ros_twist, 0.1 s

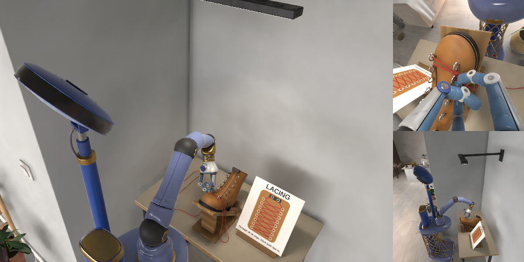R 467 25 1023, -50 -46 -74, 6 83 -56, 14, tips 0 28 100, 7 3 134, -9 4 135. Base. Camera -470 -597 2174, 65 50 -57, 62 -78 2

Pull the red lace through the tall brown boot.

twist: {linear: {x: 0.000, y: 0.000, z: 0.000}, angular: {x: 0.00, y: 0.00, z: 0.00}}
gripper: {position: 0.000}
thumb: {thumb_x: 0.000, thumb_y: 0.002, thumb_z: 0.013}
index: {index_x: -0.002, index_y: 0.004, index_z: 0.012}
middle: {middle_x: 0.000, middle_y: 0.000, middle_z: 0.000}
cmd_vel: {linear: {x: 0.000, y: 0.000}, angular: {z: 0.00}}
